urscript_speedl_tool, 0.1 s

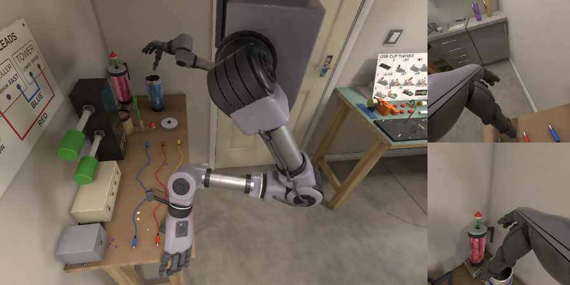R -304 484 1088, -64 77 -4, -49 -37 78, 96, tips 15 -12 123, 26 105 124, 5 106 125, -16 106 122, -40 102 103. L -125 668 246, -38 92 4, -24 -14 96, 96, tips 15 12 123, 26 -105 124, 5 -106 125, -16 -106 122, -40 -102 103. Base. Camera 813, 2 70 72, 100 -3 0

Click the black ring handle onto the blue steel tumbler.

speedl(in_tool([0.024, 0.013, 0.040, 0.25, 0.07, -0.64]), a=5) # right
rq_move(0) # right
set_thumb([0.000, 0.000, 0.000]) # right
set_index([0.000, 0.000, 0.000]) # right
set_middle([0.000, 0.000, 0.000]) # right
set_ring([0.000, 0.000, 0.000]) # right
set_little([0.000, 0.000, 0.000]) # right
speedl(in_tool([0.000, 0.000, 0.000, 0.00, 0.00, 0.00]), a=5) # left
rq_move(0) # left
set_thumb([0.000, 0.000, 0.000]) # left
set_index([0.000, 0.000, 0.000]) # left
set_middle([0.000, 0.000, 0.000]) # left
set_ring([0.000, 0.000, 0.000]) # left
set_little([0.000, 0.000, 0.000]) # left
set_base([0.000, 0.000, 0.00])
